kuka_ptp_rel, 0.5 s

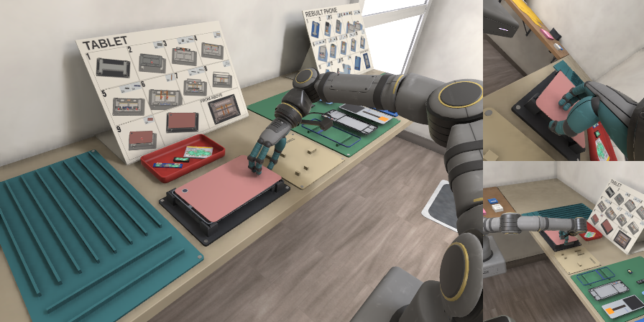R joints 64 68 66 71 -8 83 -101, 490 -97 889, 0 25 -97, 1 97 25, 32, tips 13 17 104, 18 62 105, 4 62 105. Torso joints 492. Base. Camera 123 352 1303, 58 -59 -57, -69 -72 4

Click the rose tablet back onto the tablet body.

PTP_REL {A1 0.87, A2 0.24, A3 1.66, A4 2.00, A5 -1.11, A6 -1.17, A7 1.30}
GRIP(31.6)
